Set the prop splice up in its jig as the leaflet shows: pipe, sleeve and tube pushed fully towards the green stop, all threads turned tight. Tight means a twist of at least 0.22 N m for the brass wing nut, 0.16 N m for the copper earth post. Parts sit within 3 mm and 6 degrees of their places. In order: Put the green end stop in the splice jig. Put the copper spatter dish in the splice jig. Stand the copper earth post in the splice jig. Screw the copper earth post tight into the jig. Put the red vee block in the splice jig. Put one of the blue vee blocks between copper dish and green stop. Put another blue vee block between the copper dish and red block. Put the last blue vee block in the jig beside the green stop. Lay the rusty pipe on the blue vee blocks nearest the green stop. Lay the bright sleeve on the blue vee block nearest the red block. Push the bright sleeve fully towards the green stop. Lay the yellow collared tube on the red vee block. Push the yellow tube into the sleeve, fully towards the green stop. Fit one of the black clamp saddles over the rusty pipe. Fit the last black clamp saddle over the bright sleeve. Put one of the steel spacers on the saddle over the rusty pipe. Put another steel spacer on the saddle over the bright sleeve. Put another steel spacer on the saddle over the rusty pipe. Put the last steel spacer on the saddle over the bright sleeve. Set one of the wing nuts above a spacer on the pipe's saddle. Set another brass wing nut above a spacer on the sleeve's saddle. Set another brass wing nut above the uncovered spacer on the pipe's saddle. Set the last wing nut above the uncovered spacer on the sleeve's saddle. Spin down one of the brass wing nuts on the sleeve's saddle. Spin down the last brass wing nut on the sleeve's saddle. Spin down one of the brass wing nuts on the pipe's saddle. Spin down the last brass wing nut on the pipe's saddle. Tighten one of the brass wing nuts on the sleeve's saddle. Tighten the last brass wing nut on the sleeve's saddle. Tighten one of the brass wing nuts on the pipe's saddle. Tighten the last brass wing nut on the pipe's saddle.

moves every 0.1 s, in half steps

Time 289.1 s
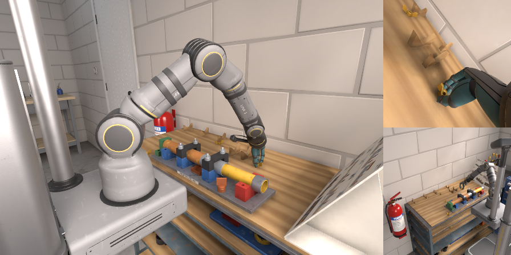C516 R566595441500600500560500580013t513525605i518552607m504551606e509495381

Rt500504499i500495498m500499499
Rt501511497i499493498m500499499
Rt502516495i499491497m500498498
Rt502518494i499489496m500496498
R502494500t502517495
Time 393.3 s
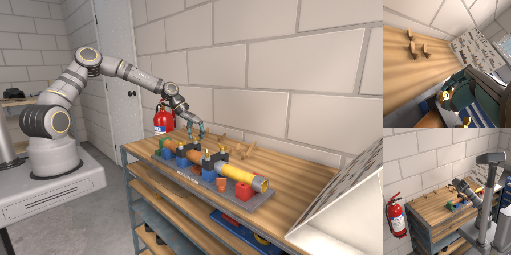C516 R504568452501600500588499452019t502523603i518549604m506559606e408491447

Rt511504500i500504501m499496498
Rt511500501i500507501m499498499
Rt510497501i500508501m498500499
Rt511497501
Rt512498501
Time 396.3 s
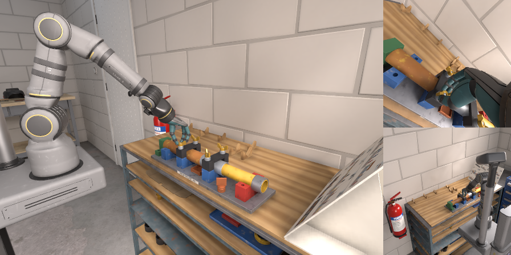C516 R487568438500600500585500552011t512528603i518550604m503554605e408472407

R504500500500554500500t501504499i501500500m500497500
R504502500500558500500t502503499m500497499
R506502500500556500500t502501500i500501501m500498500
R506502500500558500500t503500500i499502500e472512575
R506502500500566500500i499502501
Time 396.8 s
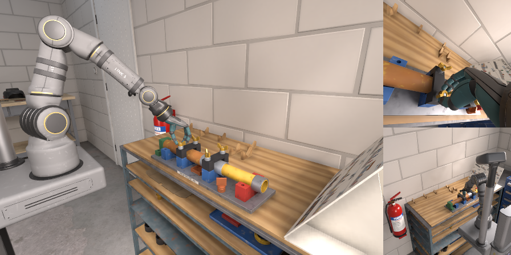C516 R488568438499600500599501515015t511526604i518552604m504555605e404472416

R506502498498576500500t503500500
R506500498498584498500i500501501m499499500
R506498498498586498500t503500501i500501500
R504498498498588498500
R502500496498588498500
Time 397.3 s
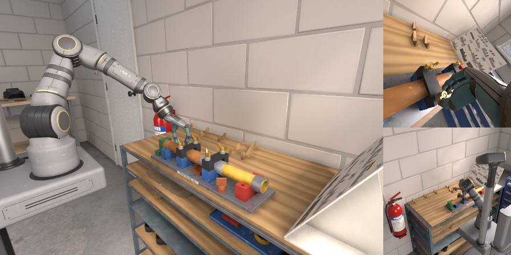C516 R489568438500600500591500459019t508523604i517554605m504555606e396481439

R502500496498586500500t505501500
R502502496500586500500t505502500m499500499
R502502494500586500500
R500502494500582500500t506502500
R498502494498558500500
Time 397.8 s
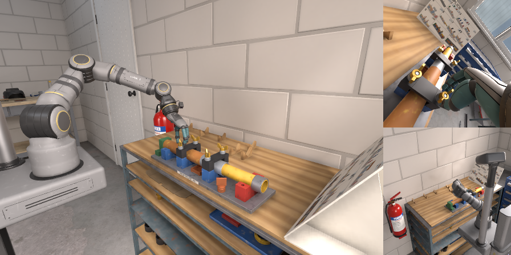C516 R490568438501600500553500415020t504523604i517554605m505557606e398496454

hold
R496500496500512502500
hold
hold
R496500496500506502500t509503501m498498500
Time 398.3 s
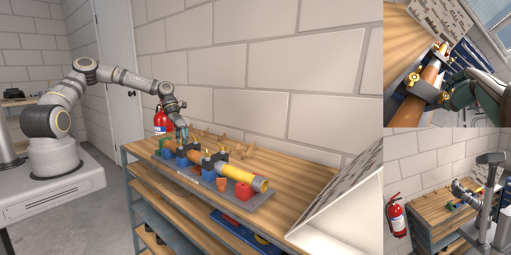C516 R490568438501600500546500411020t503523604i517554605m505557605e400499456

R496500496500520502500
R496500494500534502500
R496502494500534502500
Rt510502500
hold
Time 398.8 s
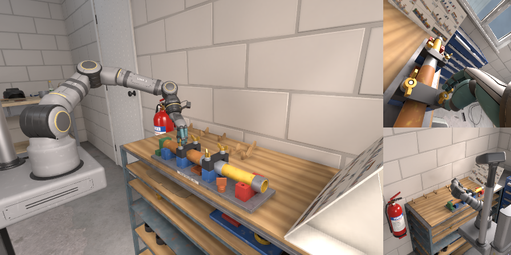C516 R490568438501600499532499405020t502523604i517554605m505557606e403502457

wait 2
Rm498498499
Rt510501501i500502500m498499499
Rt510499501i500504500m498501499
R496500498t510497501i500505500m498502499
Rt511497501m498502500
Rt513497501m498502500
